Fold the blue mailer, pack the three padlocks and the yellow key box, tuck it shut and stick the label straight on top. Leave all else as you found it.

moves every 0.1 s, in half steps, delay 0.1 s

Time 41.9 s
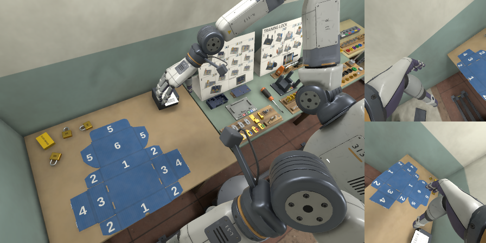C557 R515641367500600500414500449096t515488623i521606624m504606625r487607622l472604602e598547404 L521604255500600500586500551096t515512623i521394624m504394625r487393622l472396602e609574222

R500516487496496502500
R500528477492492504500
R499540466488490506500
R500550456484488507500e471550533
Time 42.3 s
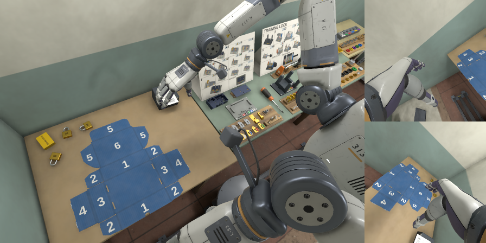C557 R515646363498600495416495445096t515488623i521606624m504606625r487607622l472604602e595552408 L521604255500600500586500551096t515512623i521394624m504394625r487393622l472396602e609574222

R501558447481486511500e465560536
R506564438480486512500
R509566428479486514500
R513568420477488515500
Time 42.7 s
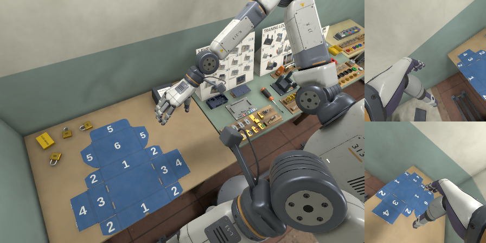C557 R515659350491598481423482439096t515488623i521606624m504606625r487607622l472604602e588566415 L521604255500600500586500551096t515512623i521394624m504394625r487393622l472396602e609573222

R518566417479492516500
R524562414480494515500e462614528
R529558410482496513500e467622525
R533554408483498512500e471630517
